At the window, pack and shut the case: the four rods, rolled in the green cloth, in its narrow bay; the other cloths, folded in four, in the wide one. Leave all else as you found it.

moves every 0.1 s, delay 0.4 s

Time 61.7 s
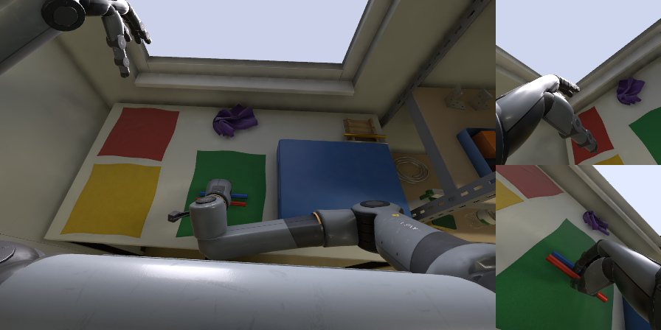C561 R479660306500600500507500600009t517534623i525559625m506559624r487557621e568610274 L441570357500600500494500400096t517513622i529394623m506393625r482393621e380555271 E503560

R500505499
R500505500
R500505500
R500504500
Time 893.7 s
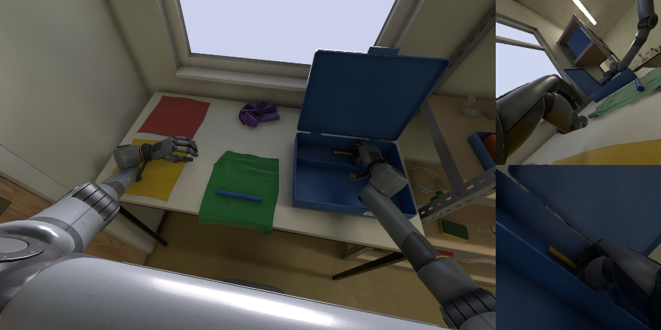C557 R606670366506592539513460591006t522558615i527581625m506580625r488533568e599610241 L451657363579559514442581489022t517472624i525434625m506434625r486434621e420604289 E510556

Rt496499501m500496500
Rt497501501m500496500
R501504497t498503500i500496499m500495500
Rt500504500
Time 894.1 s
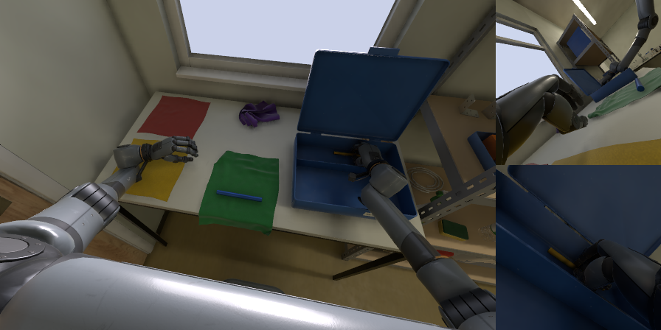C557 R606670366506592540513460591007t521553617i526577626m506577626r488533568e598610240 L451657363579559514442581489022t517472624i525434625m506434625r486434621e420604289 E510556

Rt501505499
Rt503505498
Rt503504497
Rt503502498
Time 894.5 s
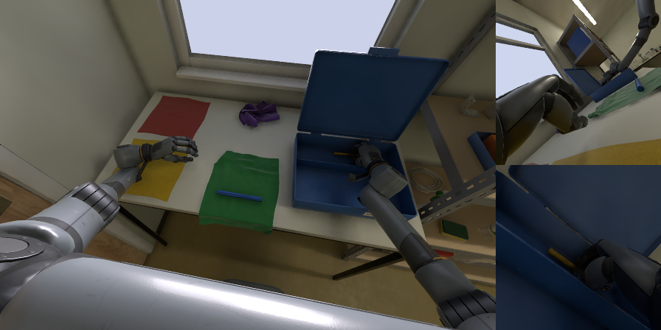C557 R606669366506591540513459590005t519555617i526576626m506577627r488533568e598611240 L451657364579559514442581490022t517472624i525434625m506434625r486434621e421604289 E510556

hold
hold
hold
hold
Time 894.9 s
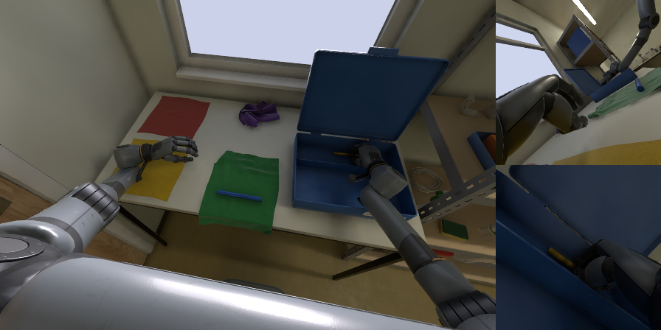C557 R605670366506591541513459590005t521556617i526577626m506577627r488533568e597611240 L451657364579559514442581490022t517472624i525434625m506434625r486434621e420604289 E510556

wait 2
R500501499
R500502498
R500502498
R500500498
R500499499
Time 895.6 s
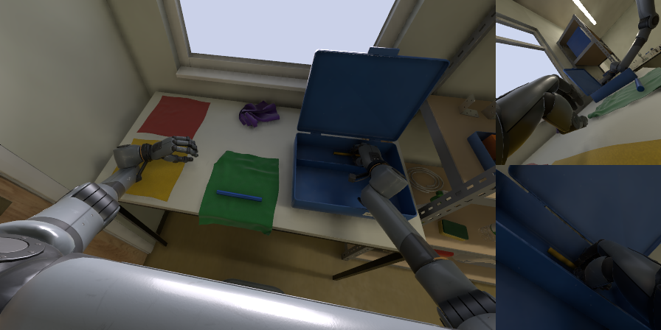C557 R606670366506591540513459590005t521555617i526577626m506577627r488533568e598611240 L451657363579559514442581490022t517472624i525434625m506434625r486434621e420604289 E510556

R500498499
R500496499t498501499
R500495499t497502498m500496500
R500496500t496503497m500496500
